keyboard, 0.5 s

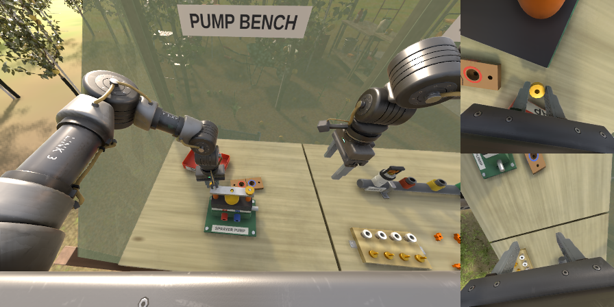R 322 393 284, 0 100 0, 12 0 99, 74. L -78 609 332, 0 100 1, -100 0 -6, 29. Base. Head 0 50. Camera 649, 0 77 64, 100 0 0

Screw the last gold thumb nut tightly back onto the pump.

L> d3 r100 s12 q18 x29
